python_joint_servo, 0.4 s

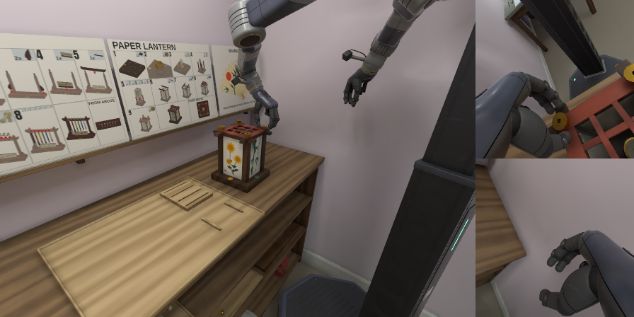R joints -97 76 139 132 -24 -33 -30, 303 -199 327, 0 0 -100, 83 -56 0, 34, tips 15 23 125, 24 71 126, 6 71 125, -10 40 67, -21 39 60. L joints 13 63 -98 39 106 -90 -135, 454 111 232, -1 0 -100, 93 37 -1, 34, tips 16 -21 124, 24 -71 126, 6 -70 125, -10 -40 58, -22 -40 52. Torso joints 836. Base. Camera -256 693 498, 76 -49 -41, -53 -85 3
right.servo_j([-1.693, 1.321, 2.433, 2.298, -0.416, -0.574, -0.527])
right.gripper.move(0.034)
right.move_thumb(0.015, 0.023, 0.125)
right.move_index(0.024, 0.071, 0.126)
right.move_middle(0.006, 0.071, 0.125)
right.move_ring(-0.010, 0.040, 0.067)
right.move_little(-0.021, 0.039, 0.060)
left.servo_j([0.234, 1.103, -1.705, 0.680, 1.850, -1.573, -2.349])
left.gripper.move(0.034)
left.move_thumb(0.016, -0.021, 0.124)
left.move_index(0.024, -0.071, 0.126)
left.move_middle(0.006, -0.070, 0.125)
left.move_ring(-0.010, -0.040, 0.058)
left.move_little(-0.022, -0.040, 0.052)
torso.move(0.836)
base.move(0.000, 0.000, 0.000)

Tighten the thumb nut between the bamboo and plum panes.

right.servo_j([-1.692, 1.322, 2.431, 2.300, -0.417, -0.575, -0.528])
right.move_ring(-0.010, 0.041, 0.066)
left.servo_j([0.629, 1.029, -1.732, 1.069, 1.841, -1.147, -1.636])
left.move_thumb(0.015, -0.022, 0.124)
left.move_index(0.024, -0.072, 0.125)
left.move_middle(0.006, -0.072, 0.125)
left.move_ring(-0.010, -0.040, 0.063)
left.move_little(-0.022, -0.039, 0.057)
